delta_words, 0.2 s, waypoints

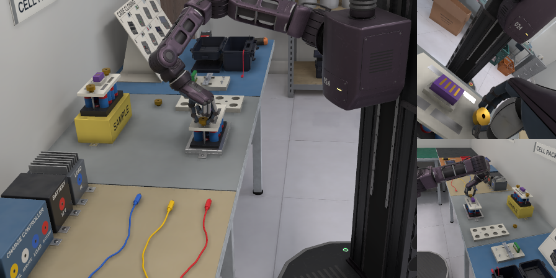R -51 681 1427, 0 100 0, 97 0 -24, 23, tips 12 19 105, 21 55 105, 5 55 105, -9 34 55, -18 33 50. Base. Camera 1562, -3 46 89, 100 5 0

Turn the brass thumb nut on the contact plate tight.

R left 1 cw 24 close 15t501506499i500497500m500499499r500500500l500500500 B500500500
